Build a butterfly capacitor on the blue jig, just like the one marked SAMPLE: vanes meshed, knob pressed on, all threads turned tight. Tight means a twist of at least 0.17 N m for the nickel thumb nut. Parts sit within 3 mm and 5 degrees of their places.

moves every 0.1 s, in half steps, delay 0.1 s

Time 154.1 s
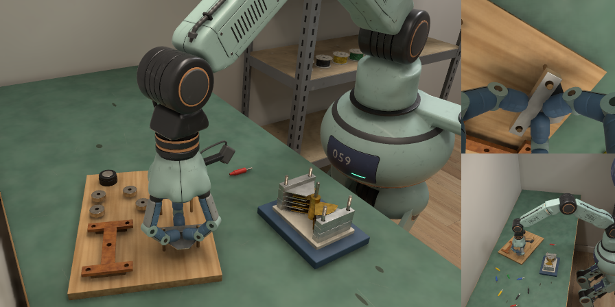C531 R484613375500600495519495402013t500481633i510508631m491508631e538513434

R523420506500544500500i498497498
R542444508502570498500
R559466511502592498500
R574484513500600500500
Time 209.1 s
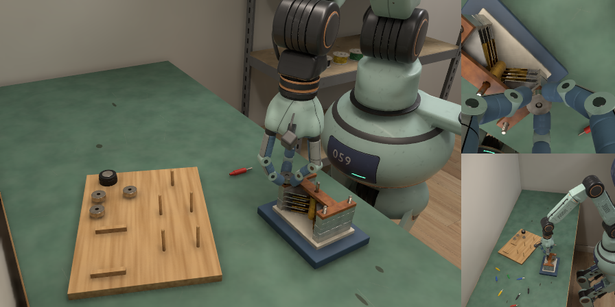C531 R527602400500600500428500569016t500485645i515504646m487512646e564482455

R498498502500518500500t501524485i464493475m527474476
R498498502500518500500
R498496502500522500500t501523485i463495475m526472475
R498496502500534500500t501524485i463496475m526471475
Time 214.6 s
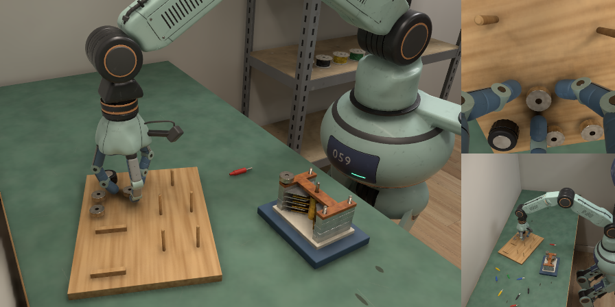C531 R457619411500600500449500414039t500473647i524513646m476514647e524516448

R500500500
hold
Rt500505500i496498500m504497500
hold
Rt500505500m504497500
Rt500505500i496498500m504497500
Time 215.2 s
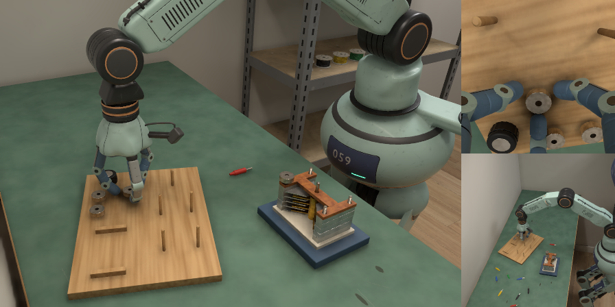C531 R457619410500600500448500414033t500476647i522512646m479512647e524516448

Rt500505500i496498500m504498500
Rt500505500m504498500
Rt500505500i496498500m505498500
Rt500505500i496498500m505497500
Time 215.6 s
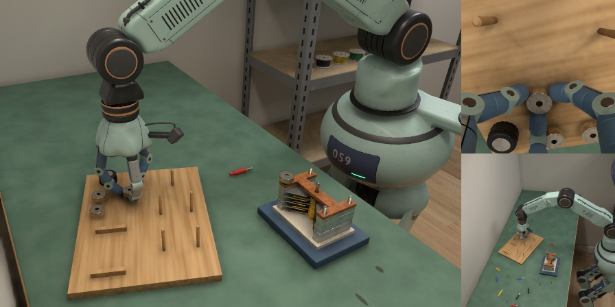C531 R457619410500600500448500414023t500482647i518510646m483510647e524516448

Rt500502499i499499499m502499499
Rt500506496i493496496m508495495
R500502500t500511493i486492492m514492491
Rt500513493i484491491m516490490
R500496500m515491491
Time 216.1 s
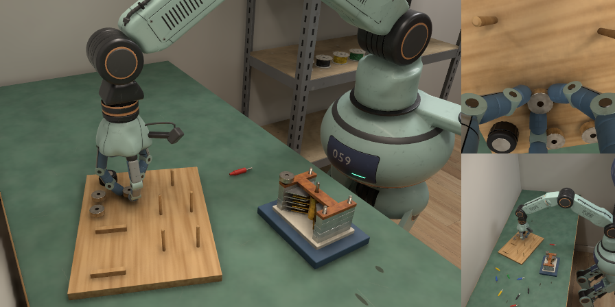C531 R457619410500600500448500414019t500484646i517510646m485509646e524516448

R500480500t500511495m515492492
R500462500
R500440500i484490492
R504422499500494500500
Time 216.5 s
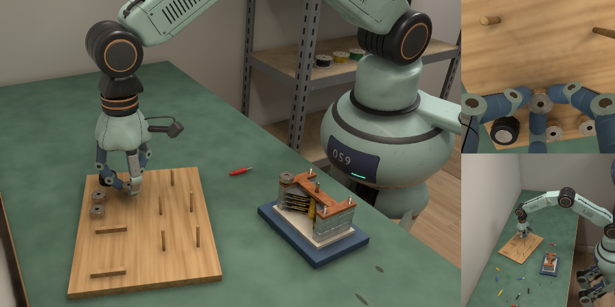C531 R457615411500600500448500414018t500485646i516510646m485508646e525514448

R520414496500476500500
R541422490500452500500
R568444483500426500500
R592466479502406500500
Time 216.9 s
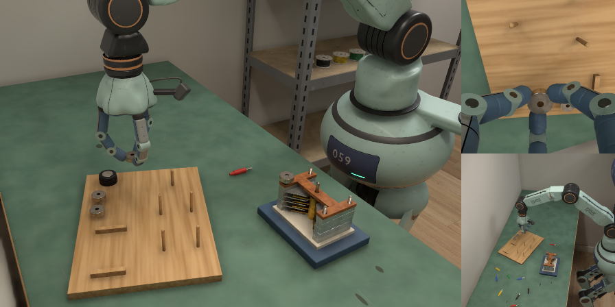C531 R461598409500600500466500406018t500484646i516509646m485508646e532505451

R607486476502398500500
R613496473500396498500
R615500474500394498500
R615500474500394500500
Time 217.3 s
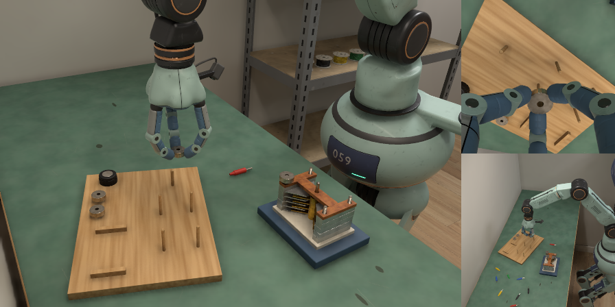C531 R483593404500600500538500408018t500484646i516509646m485508646e546493452

R611500475500398500500
R617500474502394498500i484490491m515494492
R615498474502394498500
R613498473500396498500
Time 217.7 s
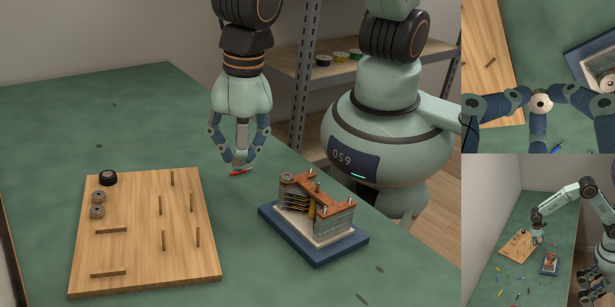C531 R509593398499600500593501464018t500484646i516509646m486508646e559485453

R613500475500396498500
R615500474500394498500
R607500476500396498500
R596502478500402498500
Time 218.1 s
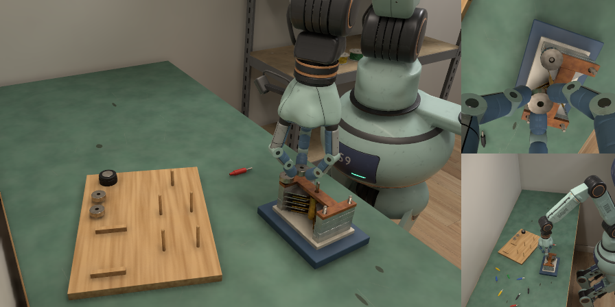C531 R534593391499600500591500542018t500484646i516509646m486509646e568481455

R570510483500424498500
R546516487500444498500
R521520494500472498500
R506520499500492498500
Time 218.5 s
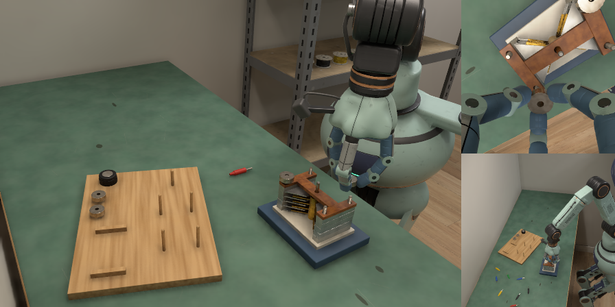C531 R550595387499600500551500586018t500484646i516509646m486509646e572480454

R500514500t500509496i486492492m512495494
Rt500507497i488493493m510496495
hold
Rm510496496
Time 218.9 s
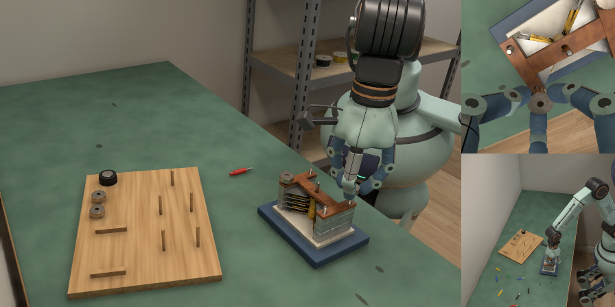C531 R551598387500600500547500588018t500484646i516509646m486509646e572481452

hold
R502500498
R501502496
hold
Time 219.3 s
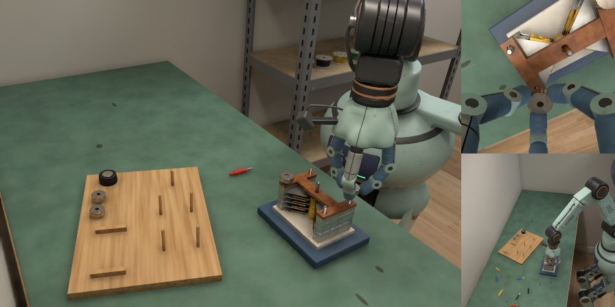C531 R551598387500600500548500588019t500484646i516509646m485509646e572481452

R500504500
R500508500
R500510500
R500512500
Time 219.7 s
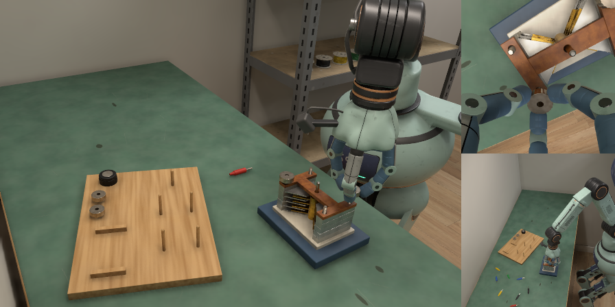C531 R551599387500600500548500588019t500484646i516509646m485509646e571481451

R500512500
R500508500
R500502500500500502500
Rt500509496i486493493m512494494
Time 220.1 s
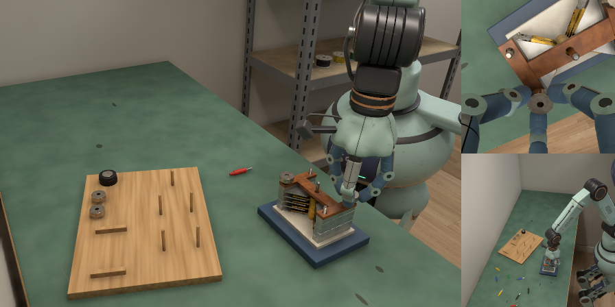C531 R551601387500600500548500588018t500484646i516509646m485509646e571482450

Rt501508497i488494494m511495495
hold
R500502500500514500500t501507498i489494495m510496496
R500502500500540500500t501507497m510496495
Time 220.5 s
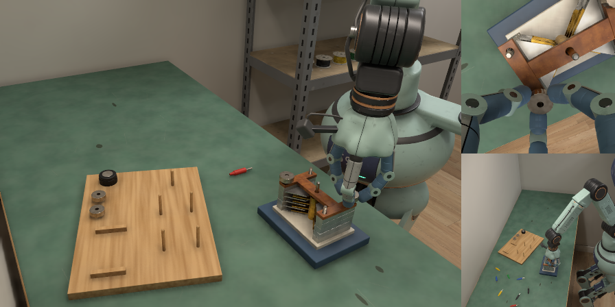C531 R551601387500600500548500588018t500484646i516509646m485509646e571482450

R500502500500570500500t501508496i488494494m511495495
R500502500500596500500i487493493m511494494
R502502500500610500500i487494494m510495495
R502502500500616500500
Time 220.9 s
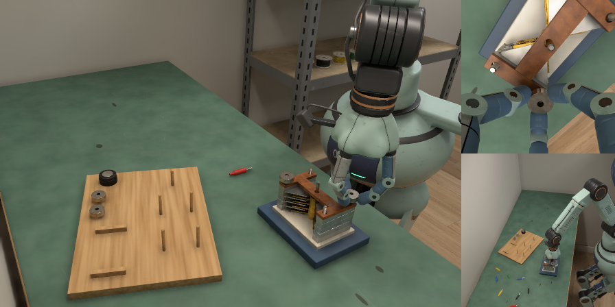C531 R551601387500600500583500555018t500484646i517509646m486509646e571482450

R502502500500614500500
R502502500500616500500
R502502500500616500500i487495494m509496496
R502502500500614500500
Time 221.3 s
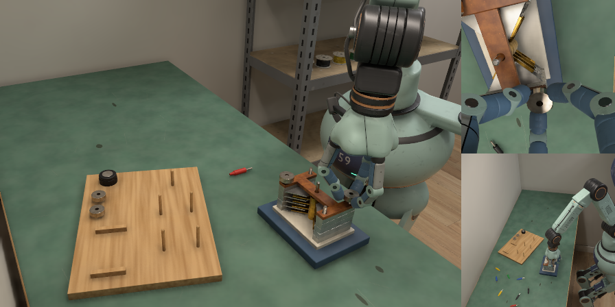C531 R551601387499600500596501472018t500483646i517508646m486508646e571482450

R504502497500614500500
R504502497500614500500
R504500497500614500500
R502500498498616500500
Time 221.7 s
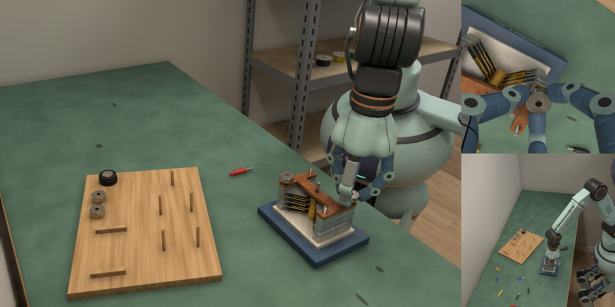C531 R551601387499600501541501409019t500483647i516508645m485507646e571482450

R501502496498616500500
R501502496498616500500
R501500496500614500500
R501500496500614500500
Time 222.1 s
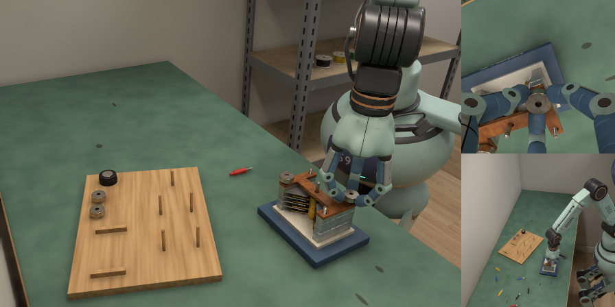C531 R551601387499600501455500411019t500483647i516508645m485507646e571482450

R501502496498614500500
R501500496498612500500
R499500496498616500500i490494495
R499502496500614500500
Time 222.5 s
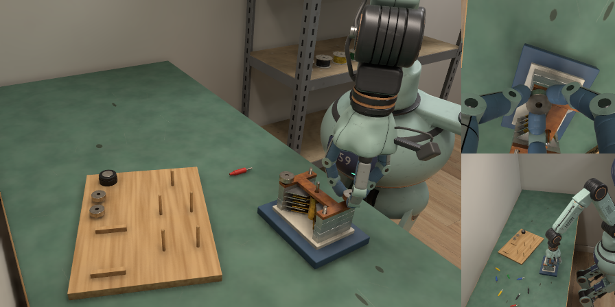C531 R551601387500600501403500476019t500483646i515509645m484508646e571482450

R499500496500616500500
R499500496500614502500
R499500496498616502500
R498500498498616500500
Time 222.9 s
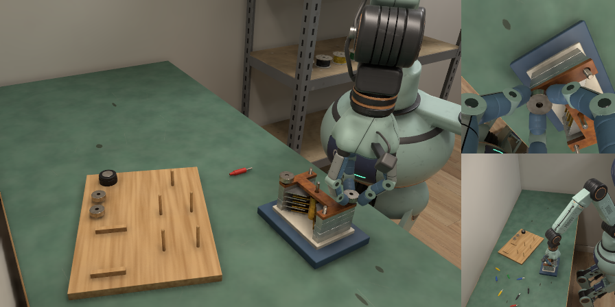C531 R551601387500600501419499559019t500484646i515509645m484509646e571482450

R498500498500614500500
R498500498500614500500
R500500498500590502500
R500500500500544502500
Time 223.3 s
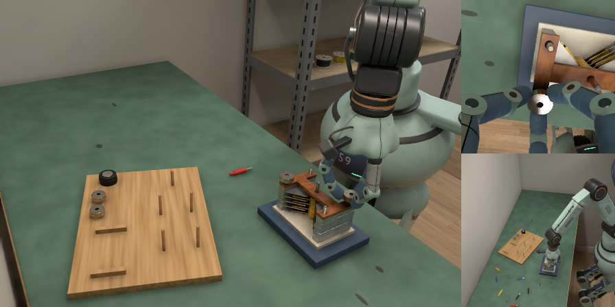C531 R551601387500600500492500600019t500484646i516509646m485509646e571482450

hold
Rt501505498i492496496m507497497
hold
R500500500500498500500t500502499i496498498m503498498
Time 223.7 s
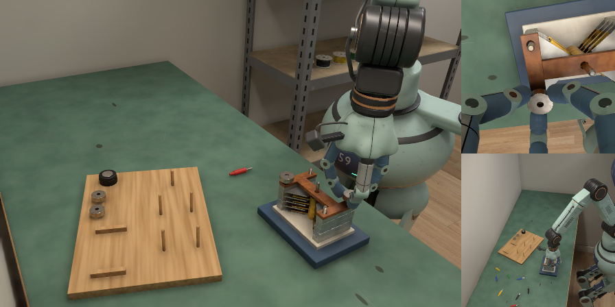C531 R551601387500600501512499599019t500484646i516509646m485509646e571482450

R500500500500494500500t500501500i499500500m501500500
R500498500500488500500t500498500i502501500m498501500
R500498500500482500500t500496500i503502500m497502500
R498498500500458500500i503501500m497502500
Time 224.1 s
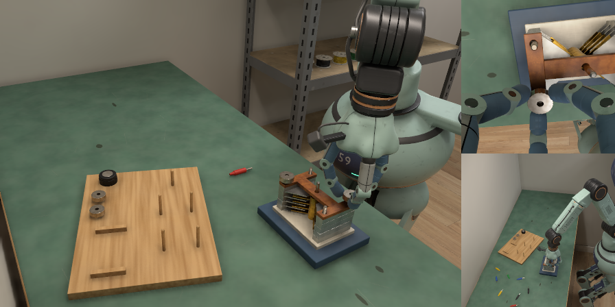C531 R551601387500600501505499600022t500482647i518510646m483510647e571482450

R498498500500418500500t500497500i502501500
R500500500500390500500t500498500i500499500m498501500
R500500502500384500500t500498500i499500500
R500500502500382498500t500498500i500500501
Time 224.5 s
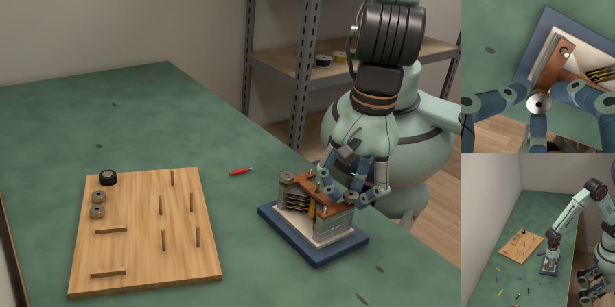C531 R551601387499600500444499583028t500479646i520511646m481511647e571482450

R500500502500384498500i501501500
R498500500500380500500
R498500500500380500500
R500502500500382500500
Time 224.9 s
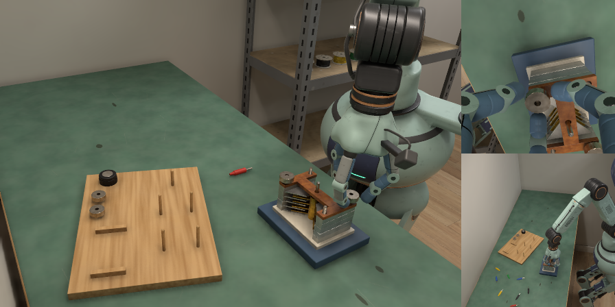C531 R551601387500600500400500508030t500477646i520511646m480512647e571482451

R500502500500382500500
R500500500500384500500
R500500500500382500500
R500500500500382500500
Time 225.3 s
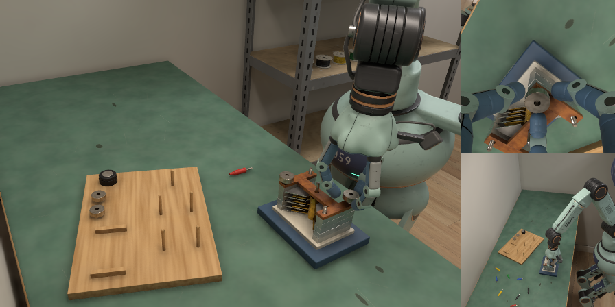C531 R551601387500600500431500428030t500477646i520512646m480512647e571482450

R500500500500380500500
R500500500500380500500
R500500500500380500500
R500500500500382500500
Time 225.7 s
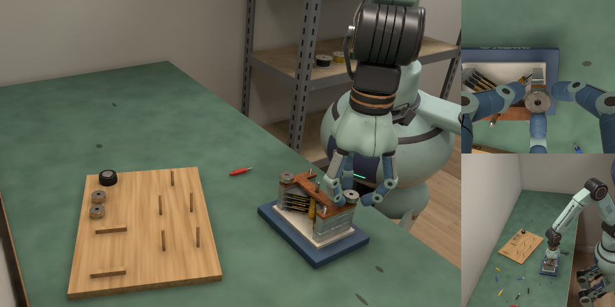C531 R551601387500600500515500401030t500477646i520512646m480512647e571482450

R500500500500384502500
R500500500500382502500
R500500500500380500500
R500500500500380500500
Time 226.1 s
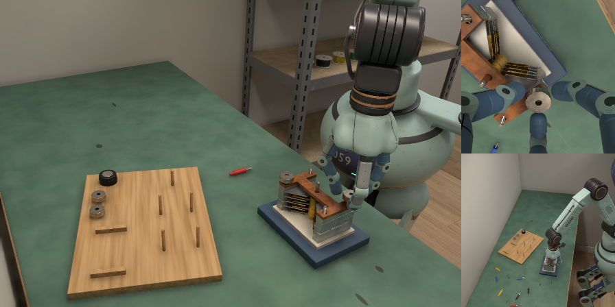C531 R551601387500600500587500450030t500477646i520512646m480512647e571482450

R500500500500384500500
R500500500500382500500
R500500500500384500500
R500500500498382500500
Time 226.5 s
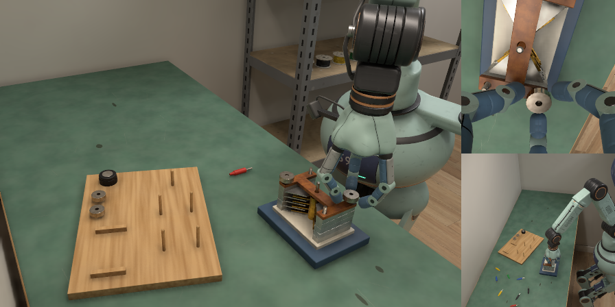C531 R551601387500600500593500536030t500477646i520512646m480512647e571482450

R500500500498380500500
R500500500500410500500
R500500500500458500500
R500500500500490500500
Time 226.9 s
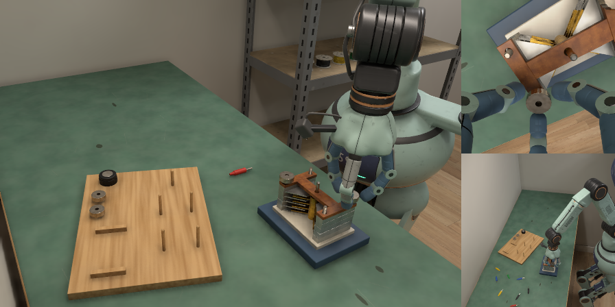C531 R551601387500600500544500590030t500477646i520512646m480512647e571482450

hold
hold
R502500500500504500500t500505500i497498500m504497500
R502500500500510500500
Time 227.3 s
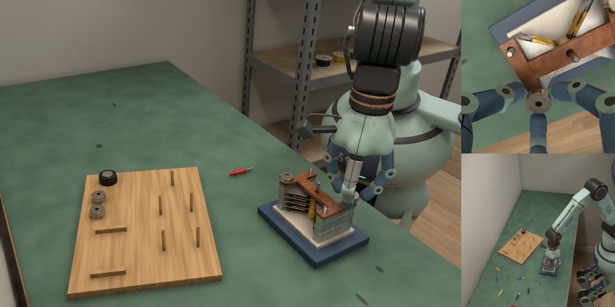C531 R551601387500600500543500590030t500477646i520512646m480512647e571482450

R500500500500516500500i497498500
R500500500500526500500t500505500i496498500m505498500
R500500500500562500500t500505500m502499500
R500500500500600500500t500501500i500501500
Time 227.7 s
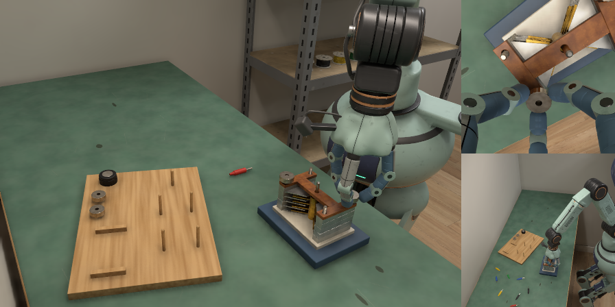C531 R551601387500600500559500581022t500482647i517510647m484510647e571482450

R500500500500616500500t500503498i496498498m505496497
R500500502500616500500t500506496i491496496m509494495
R500500502500618500500t500509495i489494494m511493494
R500500502502616500500m510494495
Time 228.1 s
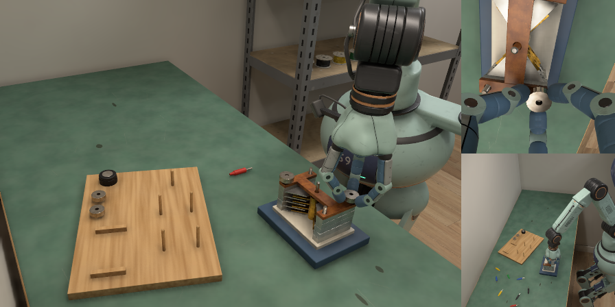C531 R551601387500600499600500508019t500482646i516509646m485508646e571482451

R500498502502620498500i491495495
R502498500500618500500m510495495
R502498500500620500500
R502498502500618500500
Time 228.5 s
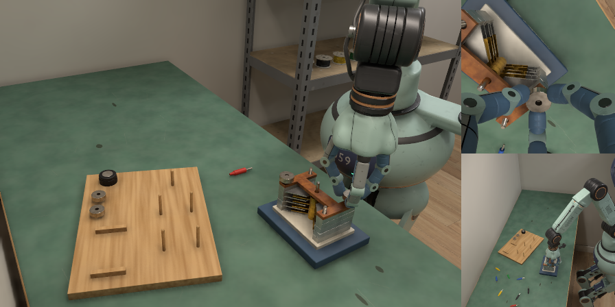C531 R551601387500600500567500426019t500482646i516509646m485507646e571482450

R502498500500616500500
R502498500500618498500
R502498500500620498500
R502498500500618500500i492494496m510496495
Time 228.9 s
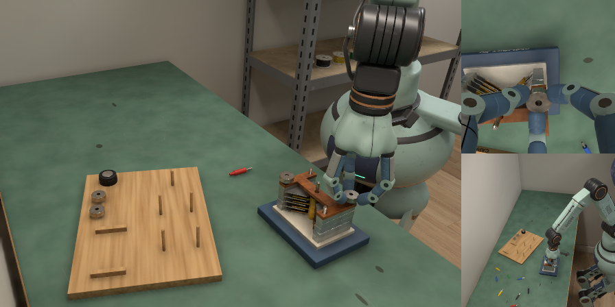C531 R551601387500600500485500401019t500483646i516509646m485507646e571482450

R502498498500618500500
R502498498498616500500
R502498498498618500500
R502498498500620500500
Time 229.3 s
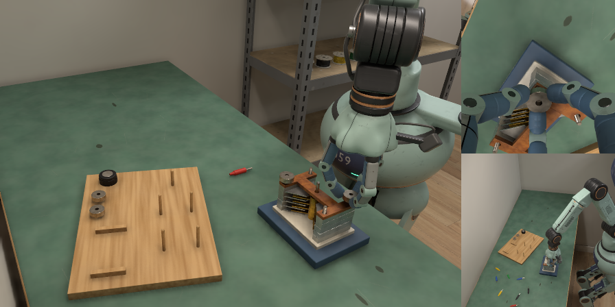C531 R551601387500600500413500450019t500483646i516509646m486508646e571482450

R501498496500618498500
R501498496498618500500
R499498496498618500500
R499498496500618500500
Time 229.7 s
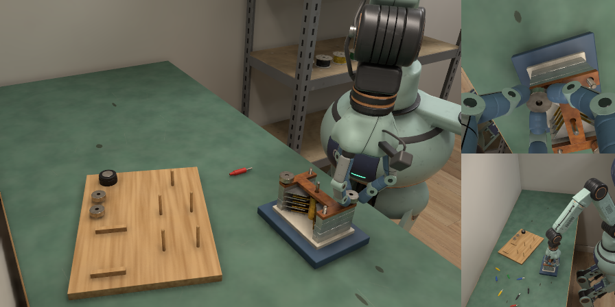C531 R551601387500600500407500537019t500483646i516509646m486508646e571482450

R499498496500618500500
R500498498498618500500
R498496498498618500500
R498498498500610500500
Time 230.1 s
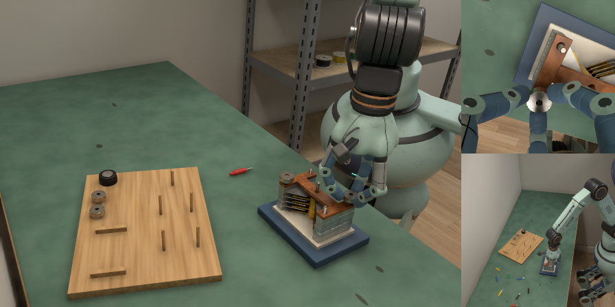C531 R551601387500600500472500596019t500483646i517509646m486508646e571482450

R498498498500568500500
R498496500500524500500
hold
R498498500500500500500
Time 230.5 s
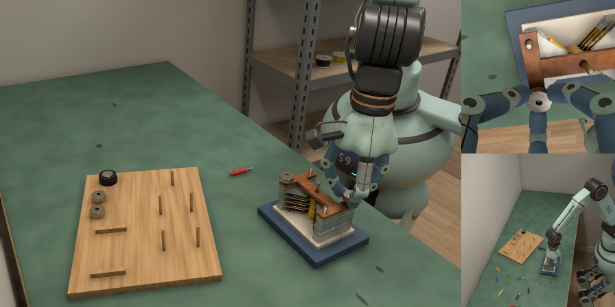C531 R551601387500600500513500599019t500483646i516509646m486508646e571482450

Rt500507498i493495497m507496497
R498498500500496500500t500502499i498498499m502499499
R498498500500490500500t500499500i501501500m499501500
R498498500500484500500t500497500i503502500m497502500
R498498500500472500500t500496500i503502500m497502500
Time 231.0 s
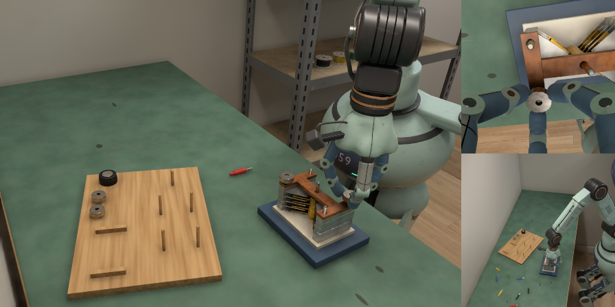C531 R551601387500600500508500600022t500481647i517509646m484509646e571482450

R500500500500436500500
R500500500500400500500i501500500
R500500500500386500500m498501500
R500500500498384500500t500499500i500501500
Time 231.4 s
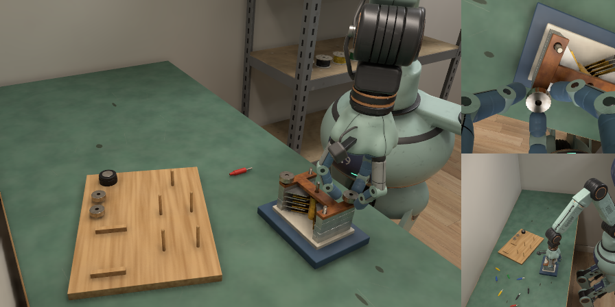C531 R551601387500600500454500589028t500478647i520511646m482510646e571482450

R500500500498384500500m498501500
R498500500500382500500
R498500500500382500500i501500500
R500500500500382500500
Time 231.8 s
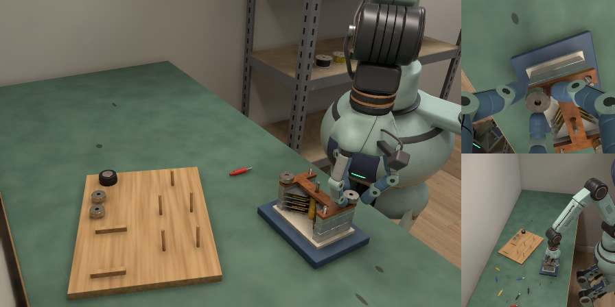C531 R551601387500600500402500519030t500477647i520512646m480511646e571482451

R500500500500384500500
R500500500500382500500
R500500500500384500500
R500500500500380500500
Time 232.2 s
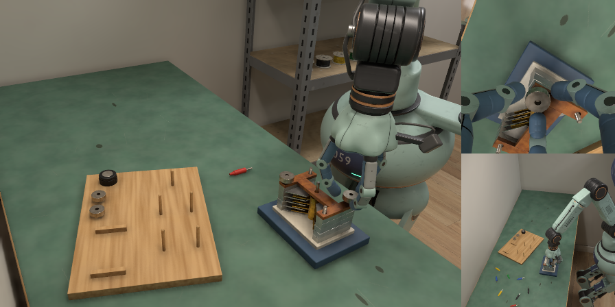C531 R551601387500600500423500436031t500477647i521511646m480511646e571482451

R500500500500382500500
R500500500500382500500
R500500500500384500500
R500500500500382500500
